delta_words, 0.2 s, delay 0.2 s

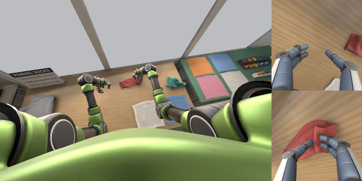R 15 812 492, -17 98 5, 95 18 -26, 17, tips 0 -18 145, 12 16 146, -12 16 146. L -278 752 346, -1 100 0, 85 1 53, 45, tips 0 32 145, 12 -31 146, -12 -31 146. Base. Head -5 66. Camera 1653, 0 91 41, 100 0 0

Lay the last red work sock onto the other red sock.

R left 2 up 9 away 1 tipleft 2 open 10t500496500i500506501m500505501 L right 0 open 1t500500500i500500500m500500500 B500500500 E500500
